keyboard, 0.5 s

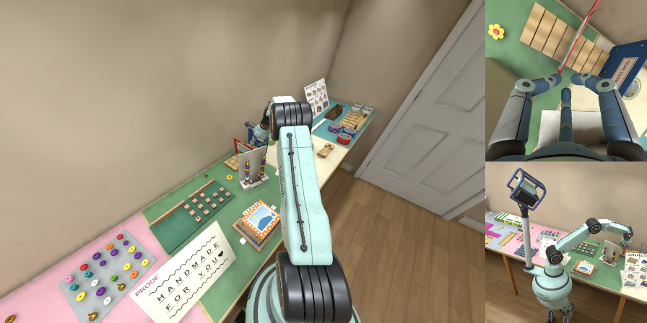R 74 570 790, -27 93 26, 68 0 73, 19, tips 0 -17 147, 15 9 146, -15 9 146. Base. Camera 741, 0 67 74, 100 0 0

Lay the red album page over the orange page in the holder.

> a7 f14 i2 l1 thumb 0 -1 0 index 1 0 1 middle -1 1 1
